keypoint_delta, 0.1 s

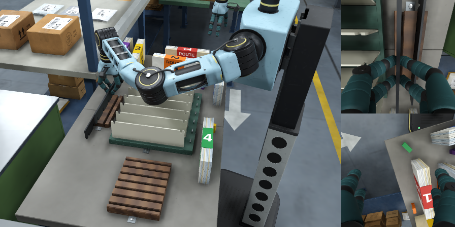R 247 629 1466, 0 100 0, -42 0 -91, 112, tips 19 -66 131, 19 66 131, -19 66 131, -19 -66 131. L -217 713 1045, 0 100 0, -98 0 17, 0, tips 19 8 130, 19 -8 131, -19 -8 130, -19 7 131. Base. Camera 811, 2 62 78, 100 -2 0

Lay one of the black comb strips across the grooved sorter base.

R500500500500500500500500500i500500500m500500500 L537475493504500499504500499t500487493i500521488m500520489r500479488 B500500500
